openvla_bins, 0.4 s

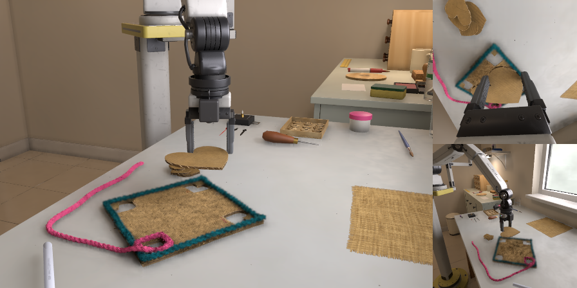R -11 4 754, 0 95 31, 100 1 -3, 57. Camera 1068, 0 -95 -30

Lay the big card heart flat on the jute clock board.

105 164 99 128 128 128 191
